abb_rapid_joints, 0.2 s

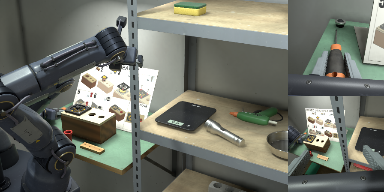R joints 5 -37 -10 105 23 70 128, 298 -283 480, 72 48 -50, 51 -86 -9, 110. L joints -15 85 -66 110 -4 -75 -132, 572 392 20, 94 17 -31, 17 -98 -1, 32. Torso joints 480. Base. Camera -610 -1095 876, 72 57 -39, 62 -79 -2
T_ROB_R: MoveAbsJ [5.1,-37.1,-10.3,104.9,23.3,70.1,127.8], vmax, fine, tool0;
T_ROB_R: g_MoveTo 110.0;
T_ROB_L: MoveAbsJ [-14.5,85.4,-66.3,109.6,-4.4,-75.1,-132.1], vmax, fine, tool0;
T_ROB_L: g_MoveTo 32.4;
Set_torso [479.9];
Set_base [0.0,0.0,0.0];

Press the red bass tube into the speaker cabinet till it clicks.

T_ROB_L: MoveAbsJ [-14.7,85.5,-66.2,109.6,-4.4,-74.9,-132.1], vmax, fine, tool0;
T_ROB_L: g_MoveTo 48.4;
Set_base [0.1,0.0,0.0];
